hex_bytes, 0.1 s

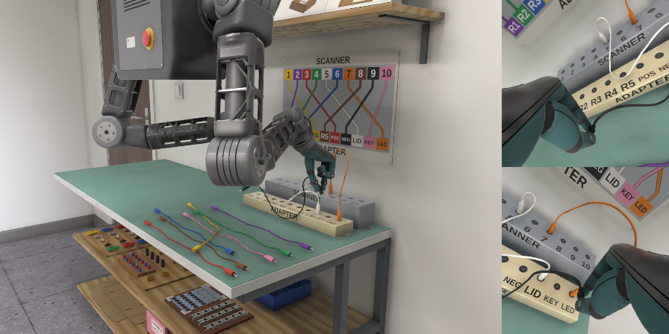R 200 300 1185, 7 100 -4, 85 -4 52, 0, tips 15 37 125, 16 60 127, 7 44 66, -10 42 59. L -15 332 1335, -9 99 6, -60 -1 -80, 0, tips 15 -37 125, 16 -58 127, 6 -45 66, -10 -42 58. Base. Camera 444, 0 20 98, 100 0 0

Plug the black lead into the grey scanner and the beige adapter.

82A8BF7E37FA8CD846FFF8008008008008008008008008008008008008E678E7B37FC942805FFF800800800800800800800800800800800800800800800
